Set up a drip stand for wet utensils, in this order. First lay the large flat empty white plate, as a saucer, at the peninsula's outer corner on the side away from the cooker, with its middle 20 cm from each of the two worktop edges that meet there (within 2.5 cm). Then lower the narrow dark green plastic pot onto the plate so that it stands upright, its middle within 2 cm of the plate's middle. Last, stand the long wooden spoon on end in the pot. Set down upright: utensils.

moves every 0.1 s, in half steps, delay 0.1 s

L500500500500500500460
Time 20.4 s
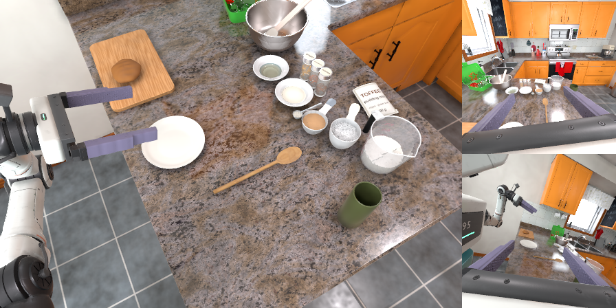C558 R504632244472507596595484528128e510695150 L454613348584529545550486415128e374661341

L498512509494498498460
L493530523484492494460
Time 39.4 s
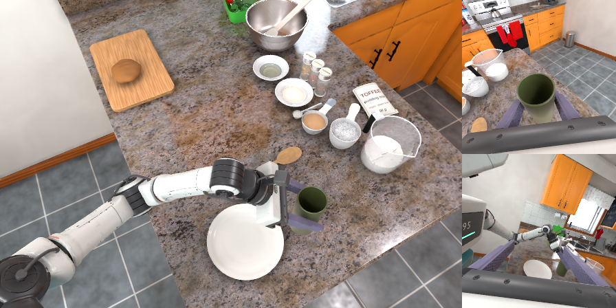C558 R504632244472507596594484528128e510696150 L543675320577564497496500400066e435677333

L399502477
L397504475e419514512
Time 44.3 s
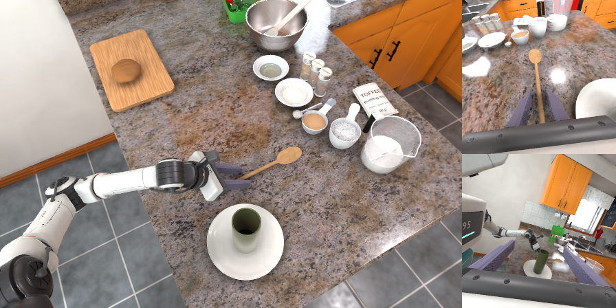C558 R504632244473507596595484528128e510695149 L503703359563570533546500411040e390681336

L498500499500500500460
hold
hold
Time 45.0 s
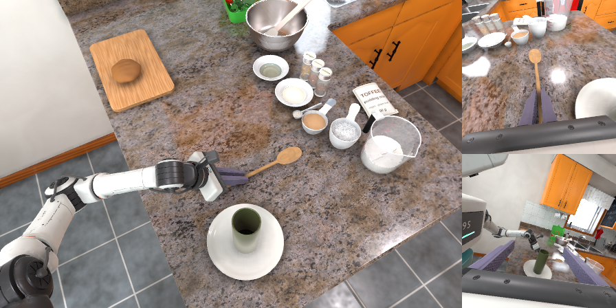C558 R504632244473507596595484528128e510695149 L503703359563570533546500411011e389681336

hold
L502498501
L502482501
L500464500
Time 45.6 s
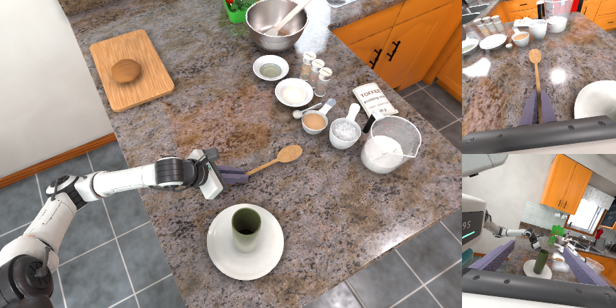C558 R504632244473507596595484528128e510695149 L503700359563571533546500411010e391679337

L500438500
L500456500
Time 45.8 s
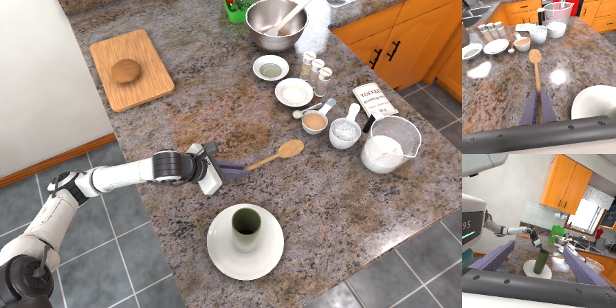C558 R504632244473507596595484528128e510695149 L503692359563571533547500411010e393677339

L500476500
L500490500
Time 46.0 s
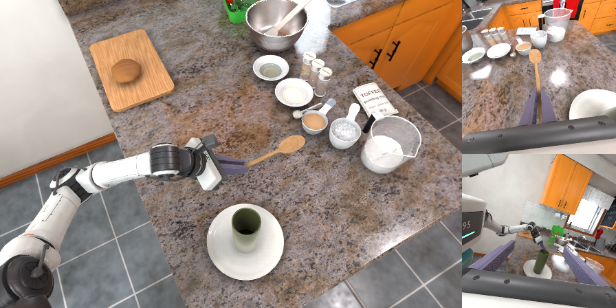C558 R504632244473507596595484528128e510695149 L503687359563571533546500411010e394675340

hold
hold
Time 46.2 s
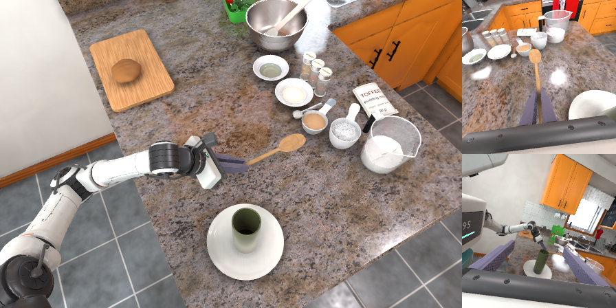C558 R504632244473507596595484528128e510695149 L503686359563571533546500411010e395675340

hold
L499478492489494498500
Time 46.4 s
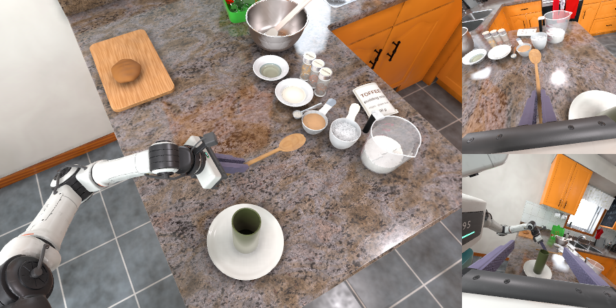C558 R504632244472507596595484528128e510695149 L503686359563571533546500411010e395675340

L500450482475486495500
L501424472465478491500
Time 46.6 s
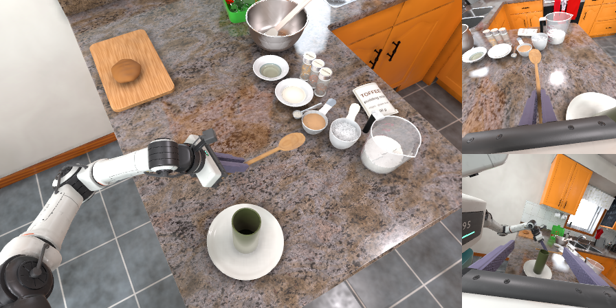C558 R504632244473507596595484528128e510695149 L503682358563572531549494413010e396675341

L502408464457472489500
L503398460451470490500e563454522
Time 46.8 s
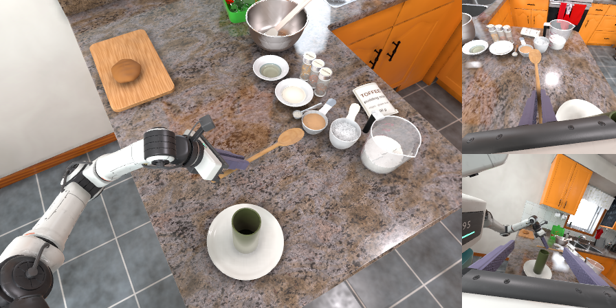C558 R504632244473507596595484528128e510695149 L503673355562574526557480420010e402673342

L501396459448470490500e542428528
L500398460448468490500e528418526
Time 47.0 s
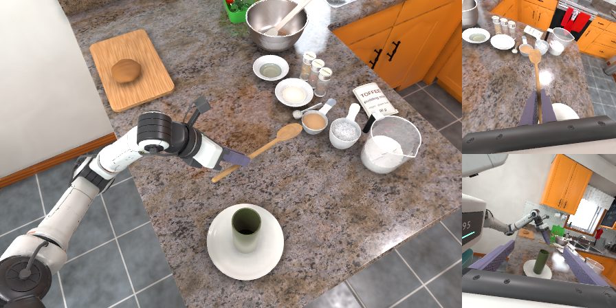C558 R504632244473507596595484528128e510696150 L503662350562576519564464433010e409668344

L501398459448466490500e524418521
L501400459447464491500e521420515
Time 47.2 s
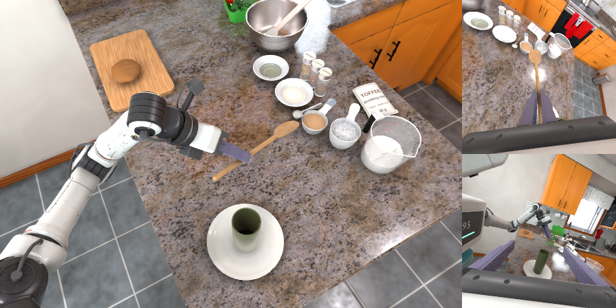C558 R504632244473507596595484528128e510695149 L503651346563577512570450450010e413659347

L501402456446462493500e518422510
L501410456444462494500e510424506
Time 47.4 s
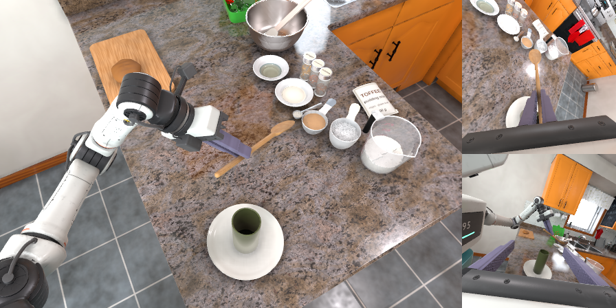C558 R504632244473507596595484528128e510695150 L503640341564577505575440471010e415650349

Re500500500 L502416454444462497500e509428502
Re502500501 L501424456443462502500e506432500
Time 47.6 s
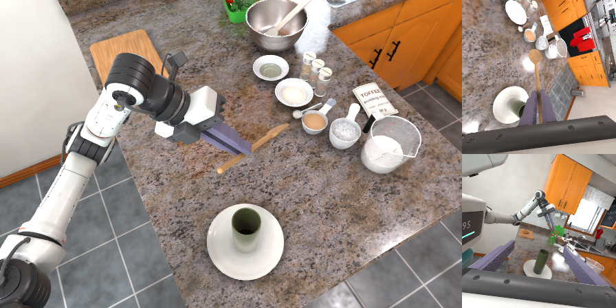C558 R504632244473507596595484528128e510695149 L503631336564577498576436495010e417642349

L501434456444462504500e500438497
L501446456444464507500e498450496
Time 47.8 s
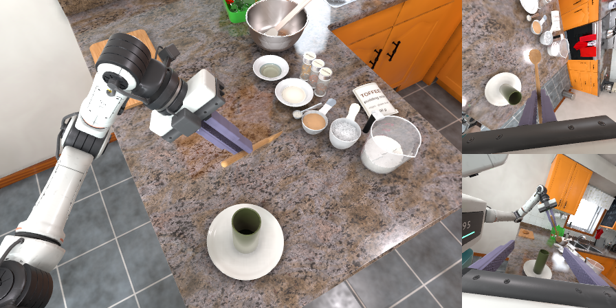C558 R504632244473507596595484528128e510695150 L503623331564577491576439520010e418634349

L498456456444464510500e505458494
L499464455446464514500e508472494
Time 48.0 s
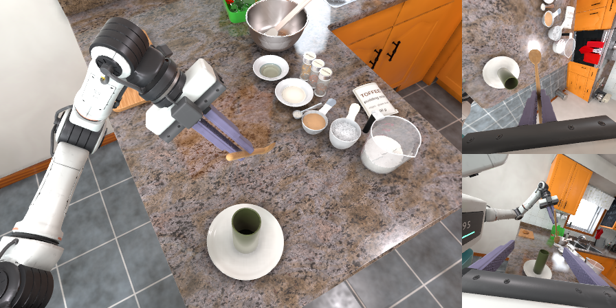C558 R504632244473507596595484528128e510695150 L503618327563576484574448542010e418628349

L501470456446466514500e501476496
L500474457447466515500e501478496
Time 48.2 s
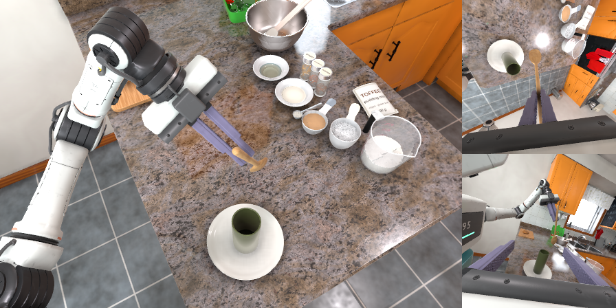C558 R504632244472507596595484528128e510696150 L503614321561576476570463561010e419625348

L498474462449468517500e503488497
L502478467458474512500e496490499
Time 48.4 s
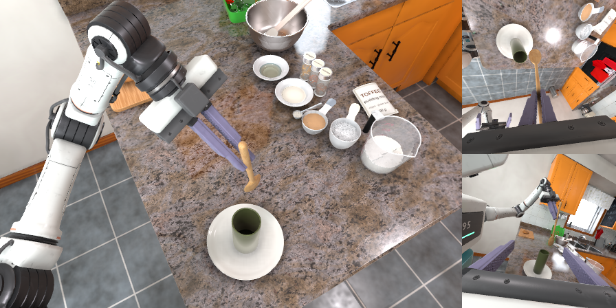C558 R504632244472507596595484528128e510696150 L503611317560574469563481576010e419622348

L500484476469482508500e487488500
L498492487483490504500e489494501
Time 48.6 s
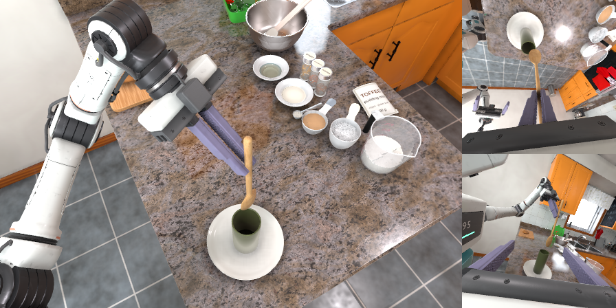C558 R504632244473507596595484528128e510695150 L503609314560572464556495583010e419621347

L501496496493496502500e497498500
L501500498
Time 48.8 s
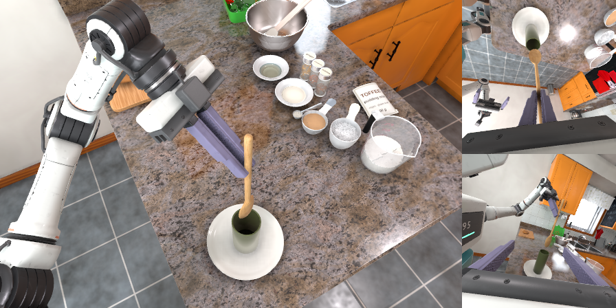C558 R504632244472507596595484528128e510695150 L503608313560570462554499584010e418620347

hold
hold
hold
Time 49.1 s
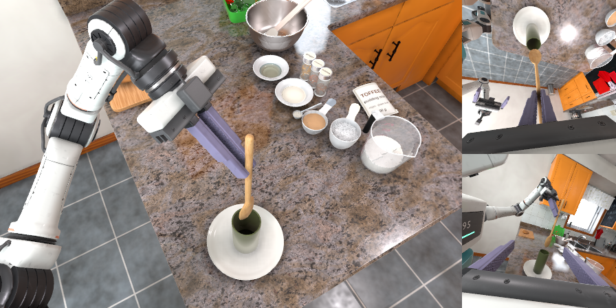C558 R504632244473507596595484528128e510695150 L503608312560571462553500584010e418620347

L500516500
L500534500
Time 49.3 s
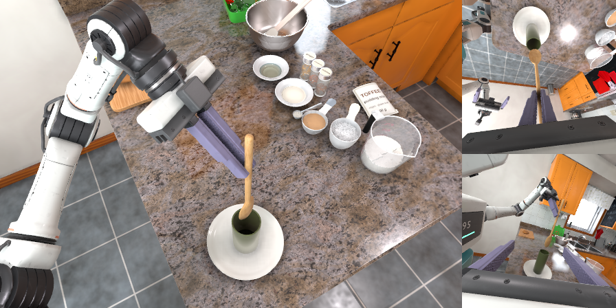C558 R504632244472507596595484528128e510695150 L503608312560571462554500584010e417620347

L500546503
L499548502
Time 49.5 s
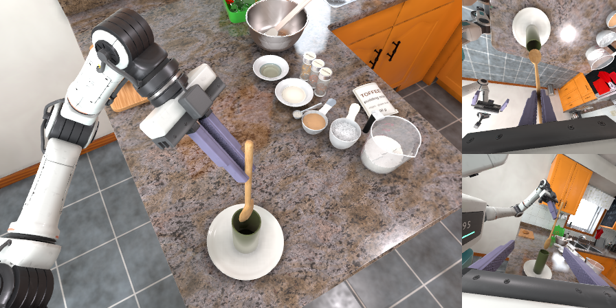C558 R504632244472507596595484528128e510695150 L503613312560570462553500585010e416622348

L500548500
L500548500
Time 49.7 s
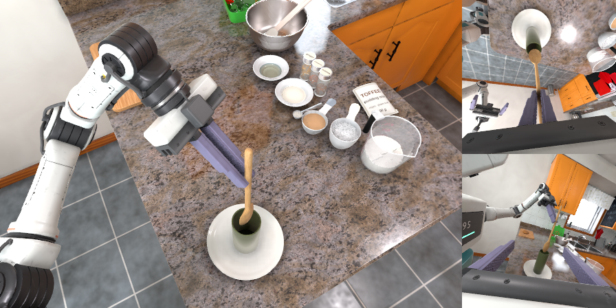C558 R504632244472507596595484528128e510695150 L503618313560570462553500585010e413625349

L500548500
L499550502
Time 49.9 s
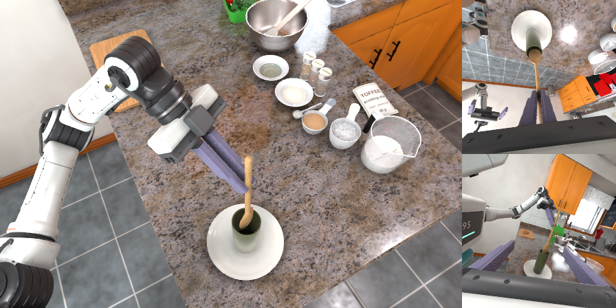C558 R504632244472507596595484528128e510695150 L503624313560570462553500585010e411628350

L497554503498498499500
L493556505498498496500
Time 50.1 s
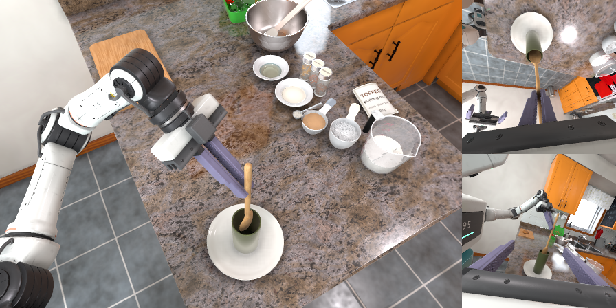C558 R504632244472507596595484528128e510695150 L503629313560570462553500585010e408631350

L486560507495500493500
L481562510494502492500
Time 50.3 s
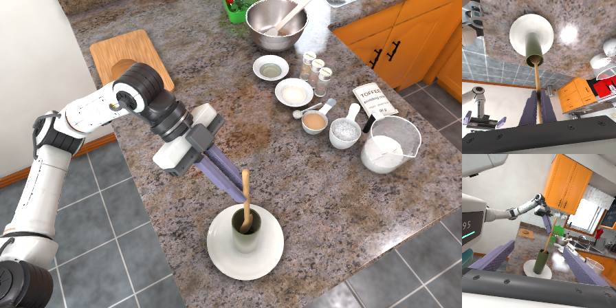C558 R504632244472507596595484528128e510695150 L502636313562569462553499585010e403634351

L481562513493500489500
L482558511493500489500
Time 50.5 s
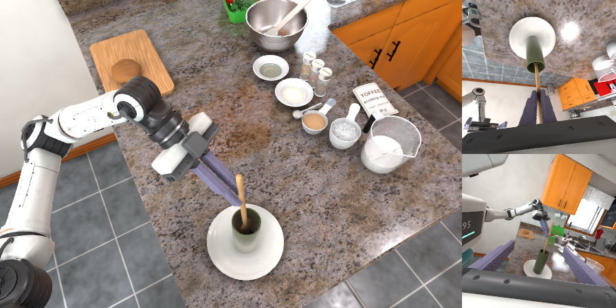C558 R504632244472507596595484528128e510695150 L500643315564565460553500585010e395637350

L488546508
L495532503498500499500
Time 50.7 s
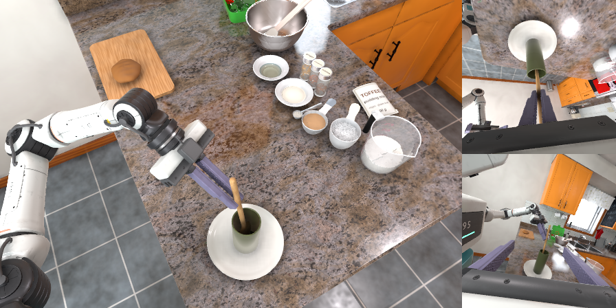C558 R504632244472507596595484528128e510695150 L498649316567562459553500585010e386639349

L500518500
hold
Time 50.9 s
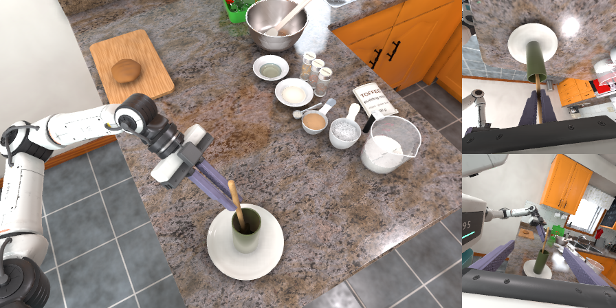C558 R504632244472507596595484528128e510695150 L498652316567562458553500585010e384639348

hold
L500500500
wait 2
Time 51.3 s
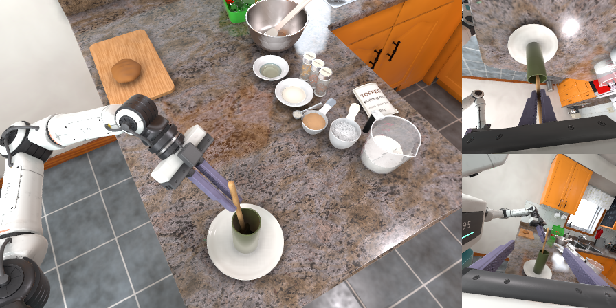C558 R504632244472507596595484528128e510695150 L498652316567562458553500585010e383639348

L500500500500500500534
hold
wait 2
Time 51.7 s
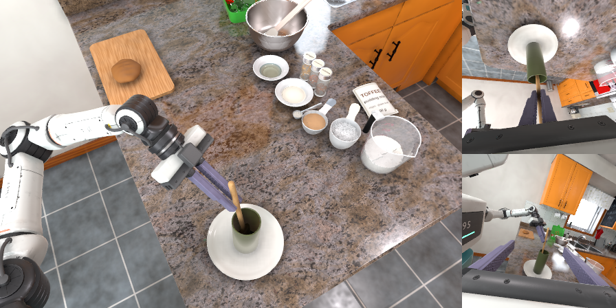C558 R504632244473507596595484528128e510695150 L498652316567562458553500585019e383639348

hold
hold
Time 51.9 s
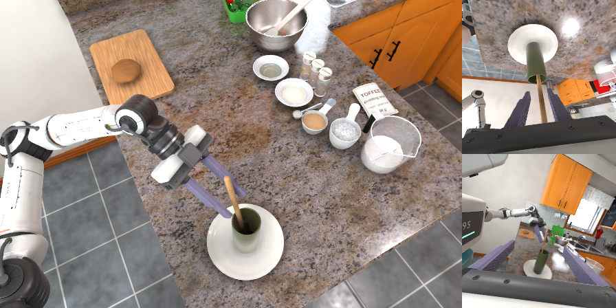C558 R504632244472507596595484528128e510695150 L498652316567562458553500585044e383639348

L492494503
L478486513
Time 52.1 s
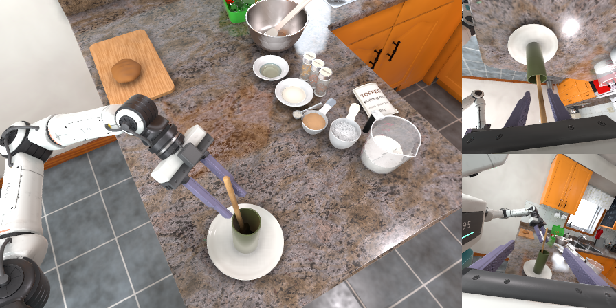C558 R504632244472507596595484528128e510695150 L498652316567562458553500585044e383639348

L461474524
L444462534
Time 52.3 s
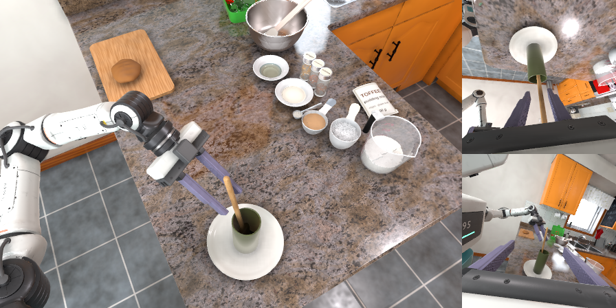C558 R504632244472507596595484528128e510695150 L495650318567562458553500585044e381638347

L436450540
L436444540
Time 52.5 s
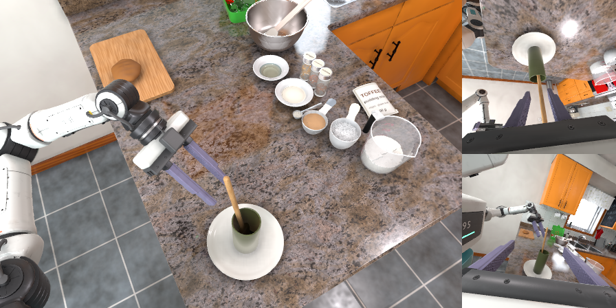C558 R504632244472507596595484528128e510695150 L488645322567562459553500585044e376637346

L442440537
L449438532
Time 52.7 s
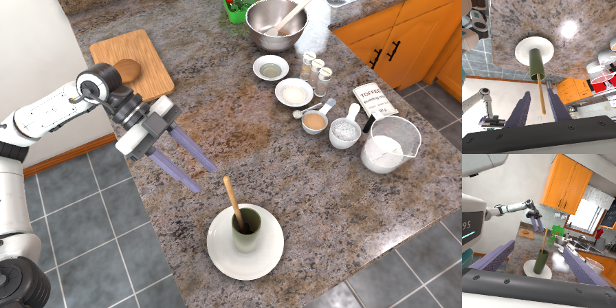C558 R504632244472507596595484528128e510695150 L481639326567561459553500585044e372635344

L458446525
L470458516
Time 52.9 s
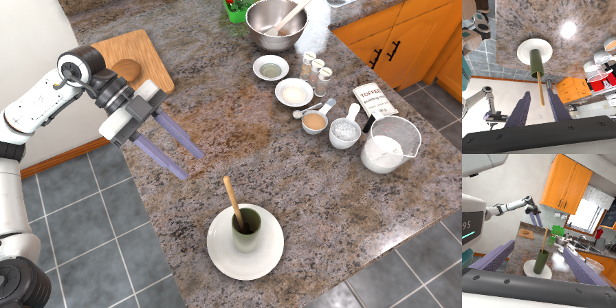C558 R504632244472507596595484528128e510695150 L476632330567561459553500585044e371635343

L482474511
L492488506
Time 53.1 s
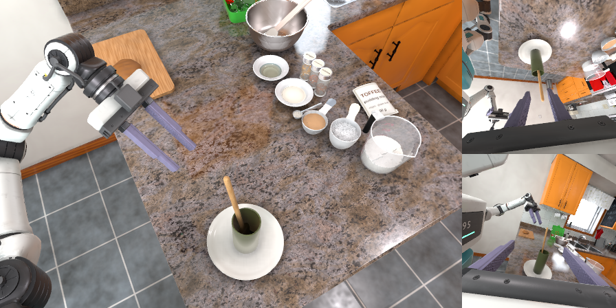C558 R504632244472507596595484528128e510695150 L473628331567561458553500585044e372634343

hold
hold
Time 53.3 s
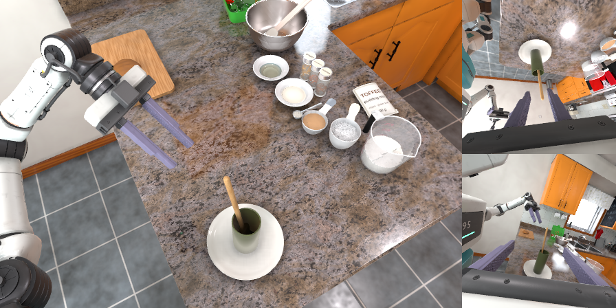C558 R504632244472507596595484528128e510695150 L472627332567562458553500585044e372634344

hold
hold
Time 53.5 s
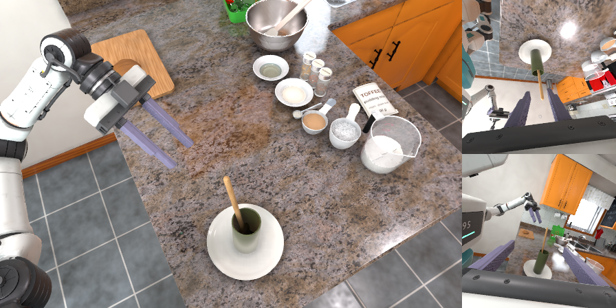C558 R504632244472507596595484528128e510695150 L472627332567562458553500585044e372634344

hold
hold
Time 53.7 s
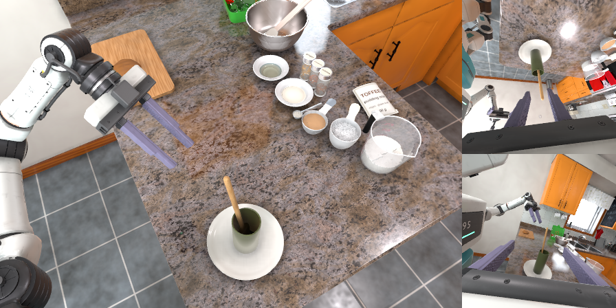C558 R504632244472507596595484528128e510695150 L472627332567562458553500585044e372634344

hold
hold
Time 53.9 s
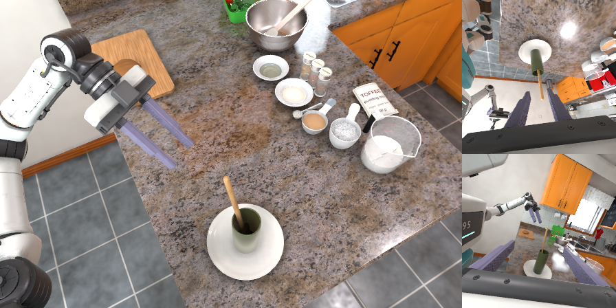C558 R504632244472507596595484528128e510695150 L472627332567562458553500585044e372634344

done
